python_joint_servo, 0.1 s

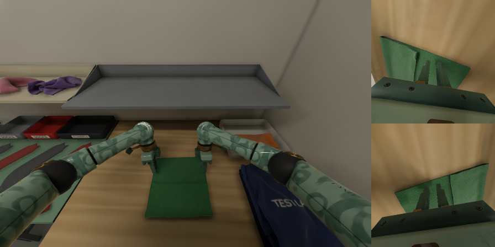R joints 65 13 -75 65 110 -116 -4, 472 -91 40, -28 -2 -96, -96 -2 28, 18. L joints 61 26 -69 73 113 -113 -8, 467 153 43, -29 -12 -95, 95 2 -30, 18. Torso joints 364. Base. Head 0 40. Camera 142 0 610, 76 0 -64, 0 -100 0
right.servo_j([1.127, 0.236, -1.313, 1.135, 1.920, -2.021, -0.066])
right.gripper.move(0.018)
left.servo_j([1.060, 0.452, -1.209, 1.278, 1.966, -1.970, -0.139])
left.gripper.move(0.018)
torso.move(0.364)
base.move(0.000, 0.000, 0.000)
head.move(-0.001, 0.699)

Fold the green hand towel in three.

right.servo_j([1.127, 0.230, -1.304, 1.127, 1.853, -1.980, -0.095])
right.gripper.move(0.030)
left.servo_j([1.062, 0.441, -1.205, 1.271, 1.900, -1.943, -0.157])
left.gripper.move(0.030)
